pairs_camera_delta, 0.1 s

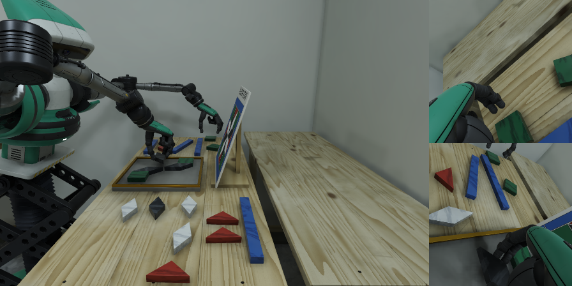R -193 41 955, -1 96 27, 71 -18 68, 33, tips 15 23 124, 24 71 125, 6 71 125, -10 43 56, -22 42 51. L -23 -61 1337, -1 96 26, -100 -3 9, 64, tips 15 -7 125, 24 -86 125, 6 -86 125, -10 -40 66, -22 -39 60. Base. Camera 1155, 0 -96 -27

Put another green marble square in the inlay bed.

R: position x=+0 y=+0 z=+0 grip=-15 thumb thumb_x=+1 thumb_y=+13 thumb_z=-3 index index_x=-1 index_y=-7 index_z=-1 middle middle_x=+0 middle_y=-6 middle_z=-2 ring ring_x=+0 ring_y=+0 ring_z=+0 little little_x=+1 little_y=-1 little_z=+0 | L: position x=+1 y=+4 z=+5 rotation rx=+0.0 ry=+0.5 rz=+0.2 grip=+1 thumb thumb_x=+0 thumb_y=+0 thumb_z=+0 index index_x=+0 index_y=+0 index_z=+0 middle middle_x=+0 middle_y=+0 middle_z=+0 ring ring_x=+0 ring_y=+0 ring_z=+0 little little_x=+0 little_y=+0 little_z=+0 | base forward=+0 left=+0 turn_left=+0.0
